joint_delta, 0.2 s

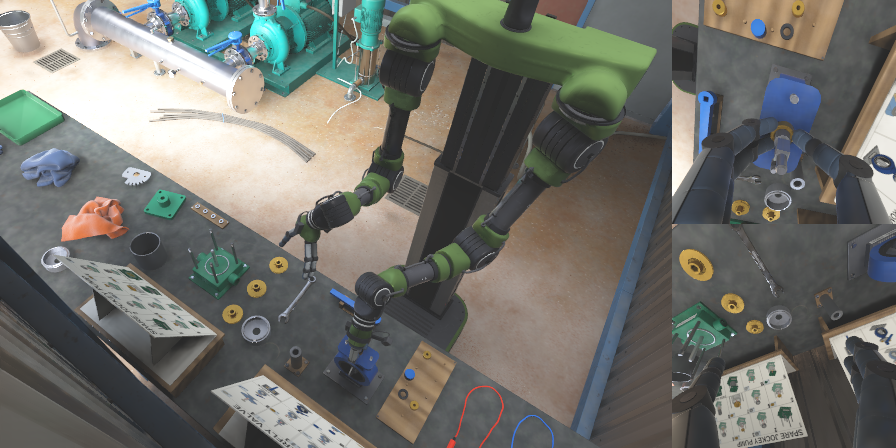R joints -6 -1 120 -45 -104 -72, 518 -268 1103, 49 -7 -87, 30 95 9, 126, tips 0 -75 145, 12 74 146, -12 74 147. L joints -25 19 84 -25 -72 -143, 600 34 1017, -2 3 -100, 98 21 -1, 16, tips 0 17 145, 12 -15 147, -12 -16 146. Torso joints 805. Base. Camera 1047 241 2207, -51 -35 -79, -60 80 3

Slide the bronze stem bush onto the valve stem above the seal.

Rt500500500i500500500m500500500 L500500500500500500485t500495499i500506498m500505499
